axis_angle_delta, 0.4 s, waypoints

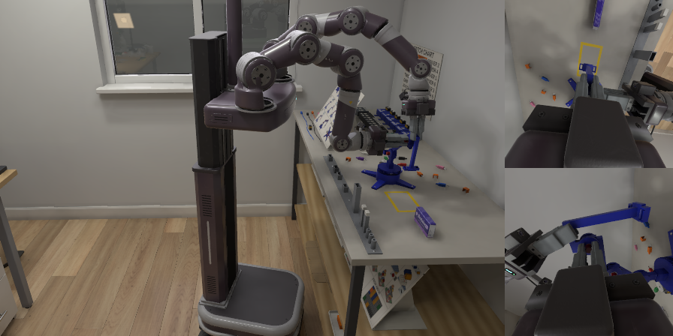R 541 23 225, 96 27 0, -3 8 -100, 13. L 575 -5 252, 7 -20 -98, -97 -26 -1, 9. Base. Camera 344 -1365 725, -22 88 -42, 97 24 -1

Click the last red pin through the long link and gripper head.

right position: -0.3 0.0 0.1; rotation: 0.34 0.89 -0.29 0.1; gripper: 0.0
left position: -0.4 -0.1 -0.1; rotation: 0.00 1.00 0.05 0.7; gripper: 0.0
base: 0.0 0.0 0.0
